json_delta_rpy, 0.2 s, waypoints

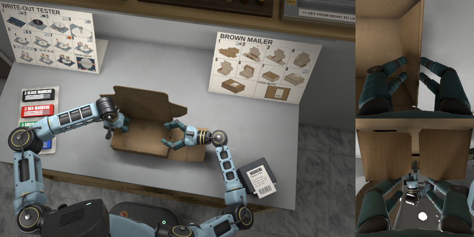R 478 -111 919, -1 98 -18, -100 -1 0, 52, tips 18 -34 132, 19 34 132, -19 34 131, -19 -34 131. L 491 109 873, 0 -1 -100, -1 100 -1, 23, tips 18 15 129, 19 -23 130, -19 -24 130, -19 14 129. Base. Camera 122 -240 2165, 33 7 -94, 17 -99 -2

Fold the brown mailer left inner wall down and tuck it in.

{"right": {"position": {"x": 0.4, "y": -0.1, "z": -4.3}, "rotation": {"roll": 0.2, "pitch": 0.2, "yaw": 0.0}, "thumb": {"thumb_x": -0.5, "thumb_y": -0.2, "thumb_z": -0.5}, "index": {"index_x": 0.0, "index_y": 1.0, "index_z": 0.0}, "middle": {"middle_x": 0.0, "middle_y": 0.3, "middle_z": 0.0}, "ring": {"ring_x": 0.0, "ring_y": -0.5, "ring_z": 0.0}}, "left": {"position": {"x": 1.5, "y": 3.5, "z": -1.3}, "rotation": {"roll": 3.2, "pitch": -0.1, "yaw": 0.1}, "grip": 0.04, "thumb": {"thumb_x": 0.0, "thumb_y": -7.0, "thumb_z": -2.0}, "index": {"index_x": 0.0, "index_y": 12.0, "index_z": -3.0}, "middle": {"middle_x": 0.0, "middle_y": 13.0, "middle_z": -4.0}, "ring": {"ring_x": 0.0, "ring_y": -10.0, "ring_z": -3.0}}}
